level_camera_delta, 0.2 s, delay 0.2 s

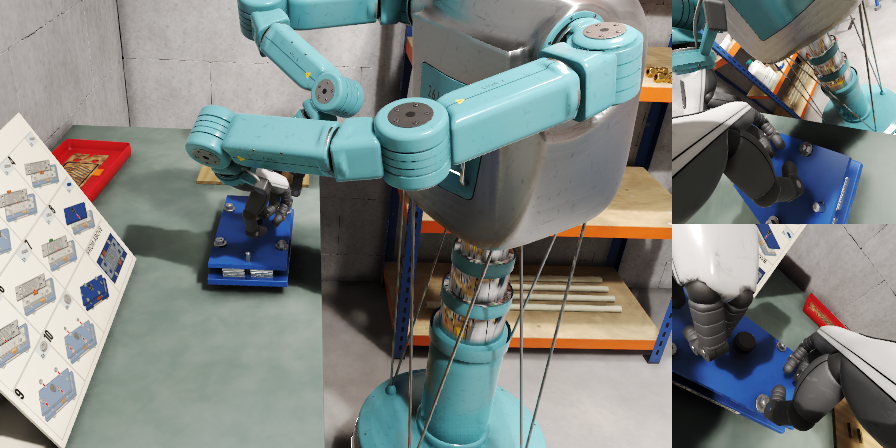R -85 552 1080, 0 100 0, -99 0 15, 11, tips 17 28 107, 17 66 108, 6 43 74. L -85 552 956, 0 100 0, -52 0 -85, 11, tips 17 -28 107, 17 -65 108, 6 -43 74. Base. Camera 635, 2 49 87, 100 -5 0

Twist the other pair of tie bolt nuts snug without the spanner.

R462499499500433501500t500500500i500500500m500500500 L464499498500400500501t500500500i501500500m500500500 B500500500
